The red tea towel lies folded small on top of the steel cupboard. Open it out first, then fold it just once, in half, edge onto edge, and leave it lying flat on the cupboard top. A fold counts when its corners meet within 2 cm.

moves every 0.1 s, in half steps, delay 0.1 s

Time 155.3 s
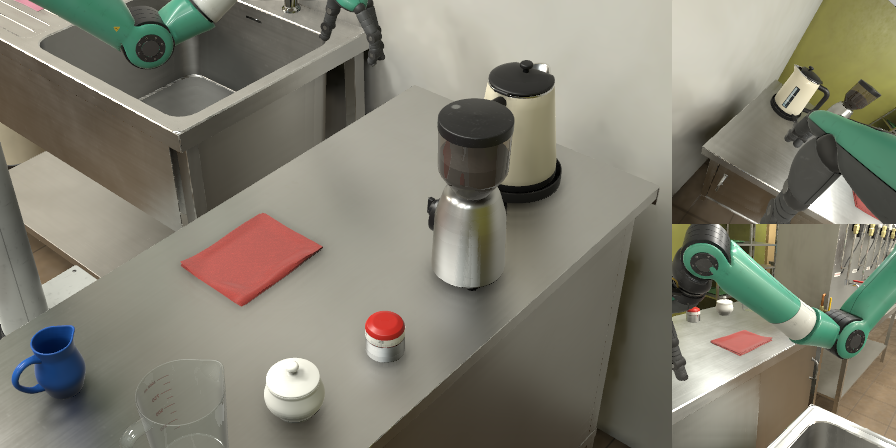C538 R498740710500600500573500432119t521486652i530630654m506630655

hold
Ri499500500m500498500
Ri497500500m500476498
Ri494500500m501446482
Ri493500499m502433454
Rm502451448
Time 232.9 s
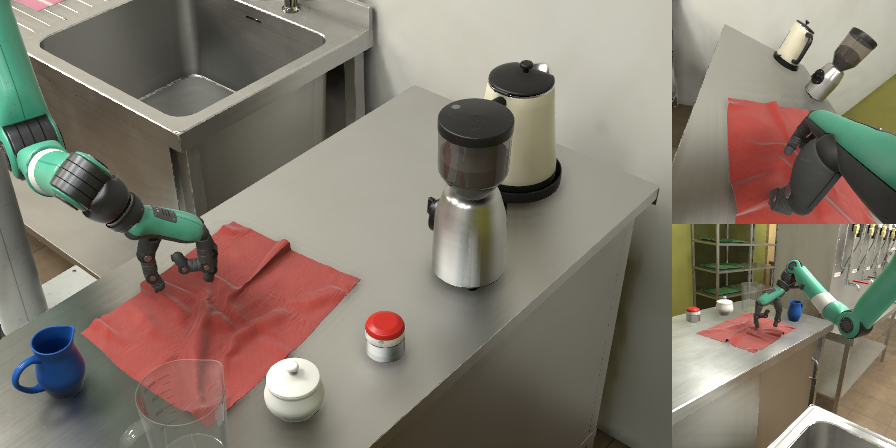C538 R424770566500600499596500527040t521516653i522599654m509554592

R455508505502476501500
R463506504502484501500
R479504504
hold
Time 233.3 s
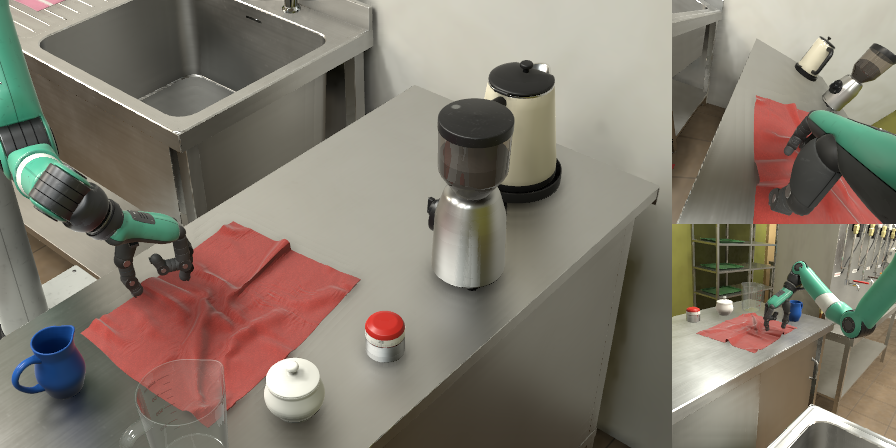C538 R415771567500600499591500542040t521516653i522599654m509554592

R500500500
hold
R500502500
R502512501
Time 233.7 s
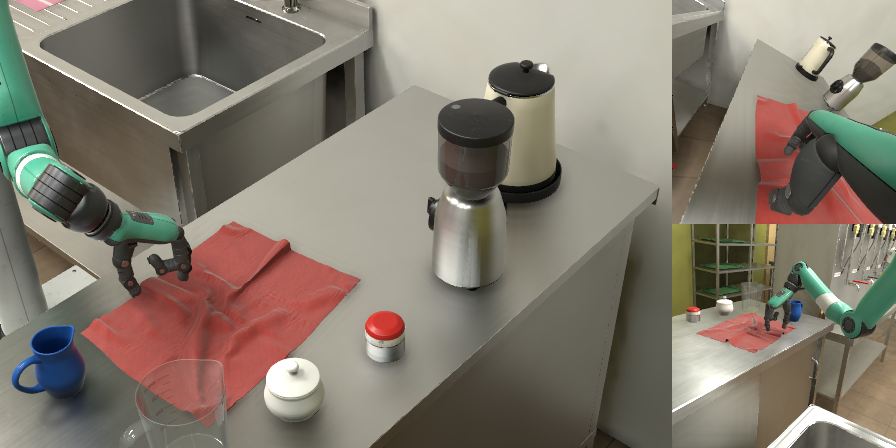C538 R415772567500600500591500542040t521516653i522599654m509554592

R502524501
R500522500
R500516500
R500508500
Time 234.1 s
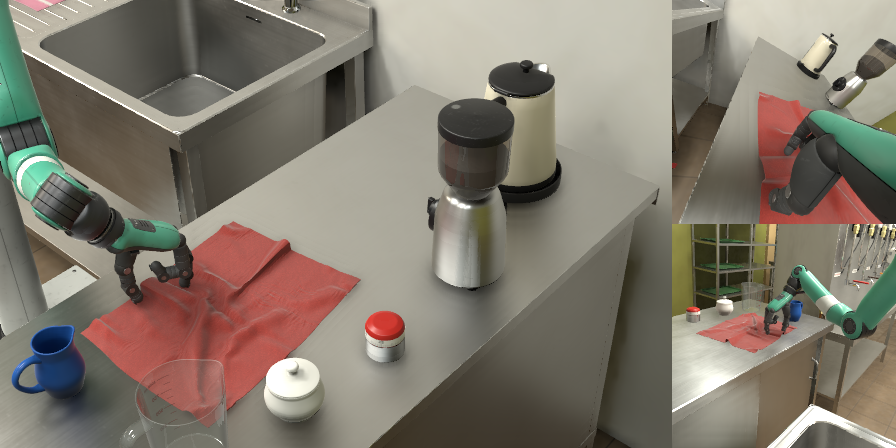C538 R415776567500600500591500542040t521516653i522599654m509554592

hold
R500504500i500501500
hold
R500504500499498502500t501498501i500504501
R503504505499492502500t501491501i500510501
R508506512502488501500t501484500i500518500
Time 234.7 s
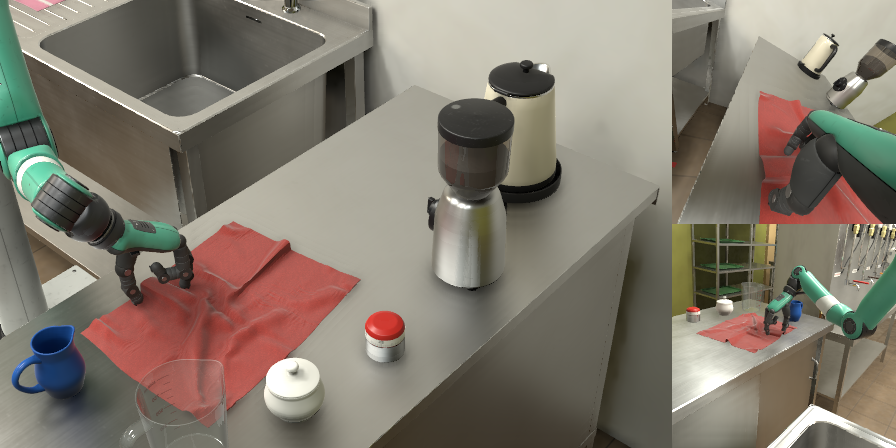C538 R415776567500600499590500543042t521515653i521600655m509554592

R513506516502484501500t500485499i500523498
R515506517500484500500t500488499i501520497
R512504514500488500500t499491500i500514498
R505502509t499495500i500503500
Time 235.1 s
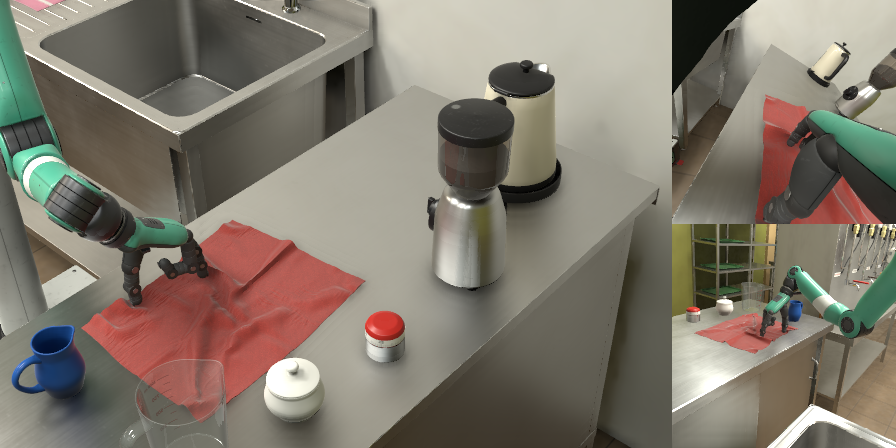C538 R418776570500600500585500553071t522498653i522624653m509554592

R502494504500498500500i500493502
R502484501t500507501i500487503
R502476501t501518502i501480503m500500497
R500470500t501528501i501474502m500499496
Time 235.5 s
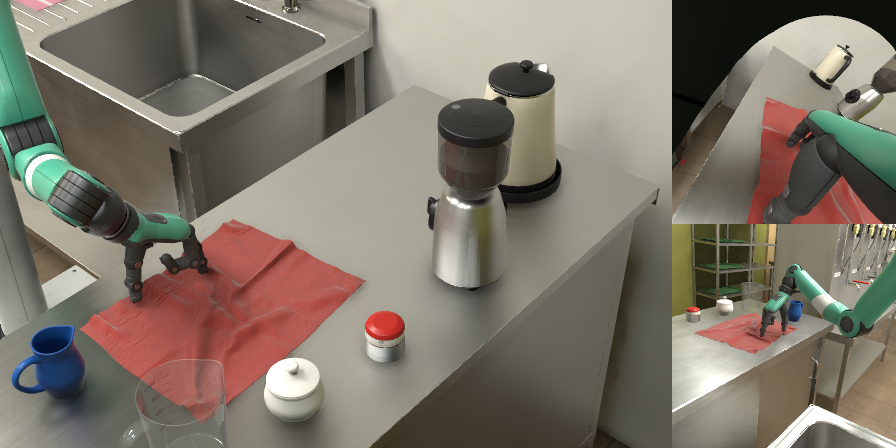C538 R418774571500600500584501554068t521498654i522618655m509554592

R500470500t500497499i499504499m500500501
R501472498i499512498
R500484500
hold
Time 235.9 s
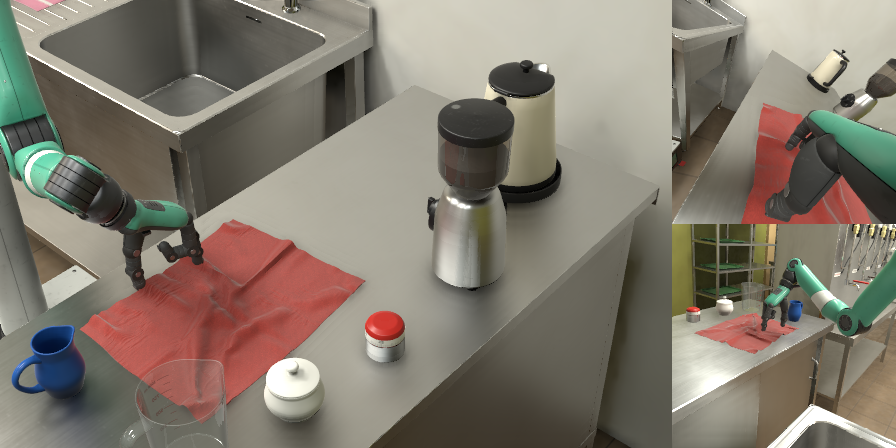C538 R419768571500600500584500554062t521502654i521615655m509554592

hold
hold
R523496510500512500500t500506500i500495500
R545492523500524500500t500512500i500489500
R549490529500530500500t500513500i500488500
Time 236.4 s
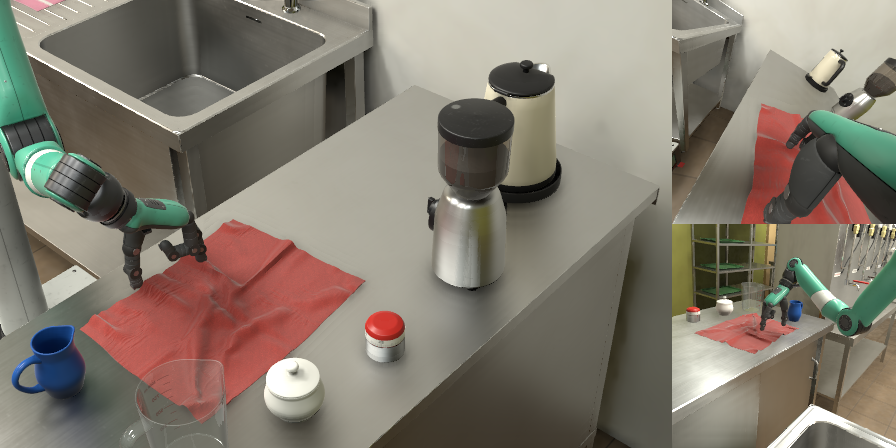C538 R420768572500600500586500551065t521500653i521616655m509555593

R546490526500534497500t500512500i500489500
R543492524500536497500t500511500i500488500
R539492521500536497500t500499500i500499500
R538494520501534498500t501507500i501492500m500500498
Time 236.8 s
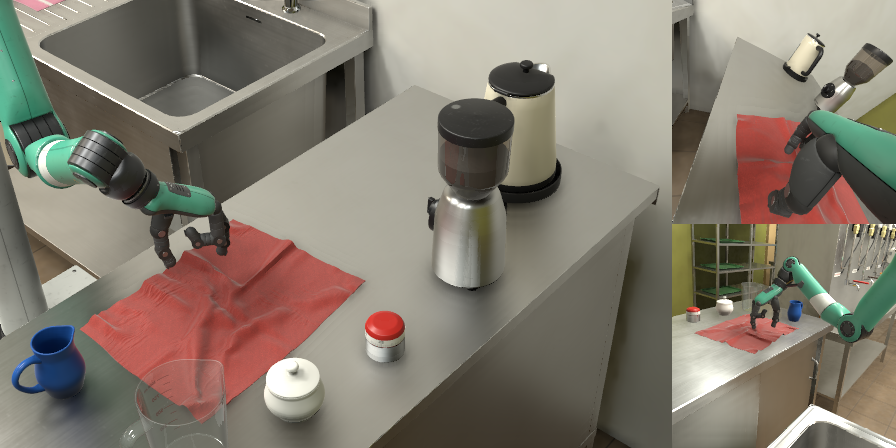C538 R431766578500600500596500527042t521515653i521601655m509555593

R536494519500534500500t500499500i500498500m499500500
R533496519498534499500t500504500i500495500
R535498520500534497500t500502500i500496500m500500501
R536502519500536497500t500514498i501486498m500500498
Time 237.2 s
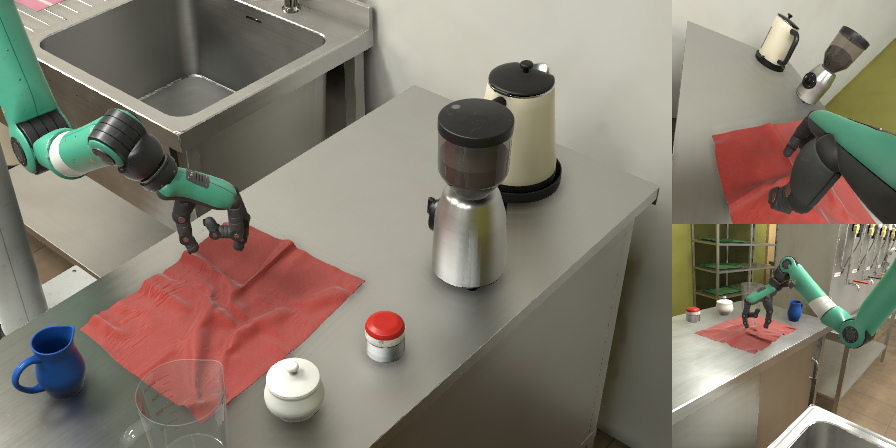C538 R439765582500600500600500501037t522517653i522596655m508554592

R535506520498536499500t500501500i499500500m500500501
R535508520498534499500t500499500m500500501
R535510520498534499500i499507501
R537512522498534499500t500499500
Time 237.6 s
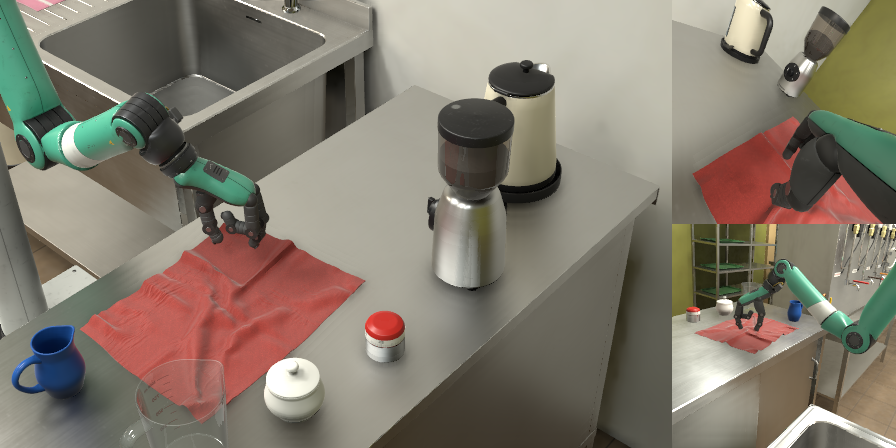C538 R447766586501600500596499473031t522522653i522592655m508554593

R541514522498534499500
R545516523498534499500
R548518526498532499500
R547524525500524500500
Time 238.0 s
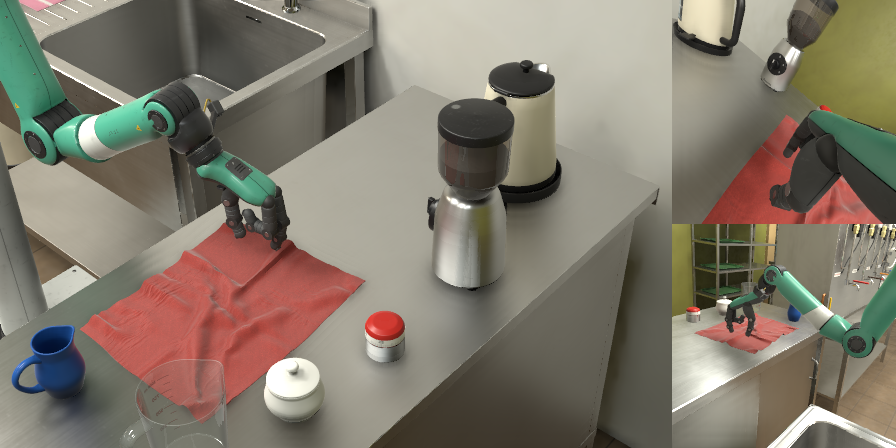C538 R457769591501600499586499448033t522521653i521594655m508554593

R538530520500514500500
R521530512
R506526505
R499516502
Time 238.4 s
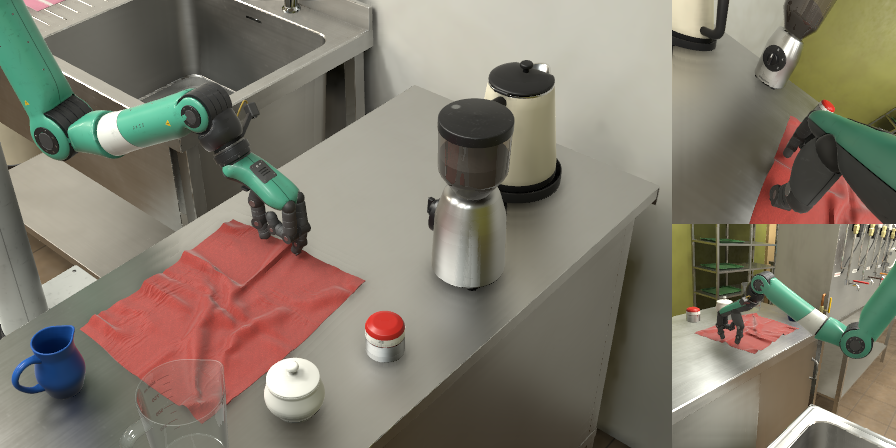C538 R465775595500600499578499438033t522521653i521594655m508554593

hold
hold
R514506508t500495501i500506500
R529506518500502500500t500488500i500513499
